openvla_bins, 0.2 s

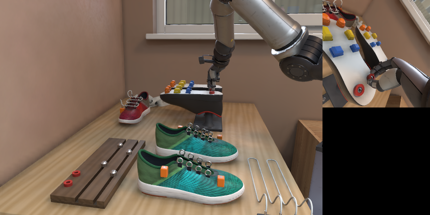R 210 -80 1097, 0 96 27, -6 -27 96, 13, tips 13 26 104, 21 52 106, 5 52 105, -8 36 47. Base. Camera 382, 0 -96 -27

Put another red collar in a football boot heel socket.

129 128 128 128 128 128 1 128 128 128 128 128 128 128 128 128 128 128 128 128 128 128
